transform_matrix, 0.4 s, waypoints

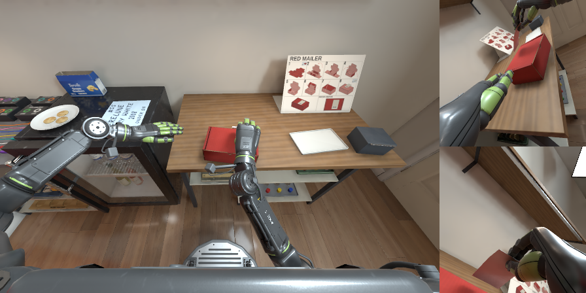R 508 -81 992, 88 -13 -47, 46 -7 88, 0, tips 15 45 123, 21 55 125, 4 56 125, -12 54 121, -28 53 110. L 493 239 904, 14 -24 -96, -48 83 -28, 30, tips 56 -104 74, 27 -144 97, 4 -154 102, -17 -145 97, -40 -123 85. Base. Head 0 50. Camera 98 2 1376, 64 0 -77, 0 -100 0
right matrix: 0.143 0.461 0.876 0.508 0.990 -0.069 -0.125 -0.081 0.003 0.885 -0.466 0.992; gripper: 0.000; thumb: 0.015 0.045 0.123; index: 0.021 0.055 0.125; middle: 0.004 0.056 0.125; ring: -0.012 0.054 0.121; little: -0.028 0.053 0.110
left matrix: -0.868 -0.476 0.139 0.493 -0.496 0.833 -0.245 0.239 0.000 -0.281 -0.960 0.904; gripper: 0.030; thumb: 0.056 -0.104 0.074; index: 0.027 -0.144 0.097; middle: 0.004 -0.154 0.102; ring: -0.017 -0.145 0.097; little: -0.040 -0.123 0.085
base: 0.000 0.000 0.000
head: 0.001 0.873

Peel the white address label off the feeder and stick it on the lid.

right matrix: 0.139 0.463 0.876 0.509 0.990 -0.067 -0.122 -0.063 0.002 0.884 -0.467 0.992; thumb: 0.016 0.054 0.119; index: 0.021 0.047 0.123; middle: 0.004 0.053 0.123; ring: -0.012 0.055 0.121
left matrix: -0.869 -0.475 0.140 0.493 -0.496 0.834 -0.244 0.239 -0.001 -0.281 -0.960 0.904; middle: 0.005 -0.153 0.103; ring: -0.018 -0.145 0.097
